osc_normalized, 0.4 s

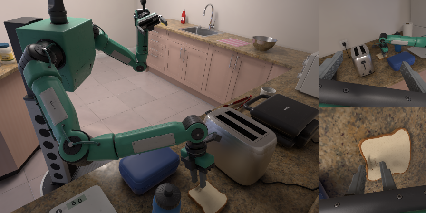R 725 -487 45, 20 -20 -96, 68 -68 28, 27. L 488 94 430, 44 -89 -11, -85 -38 -37, 110. Camera 601 -971 648, -5 84 -53, 99 9 5

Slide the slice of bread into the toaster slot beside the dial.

[-0.009, 0.009, -0.156, -0.002, -0.002, -0.001, 0.51, 0.002, -0.001, -0.001, 0.000, 0.000, 0.000, -1.00]
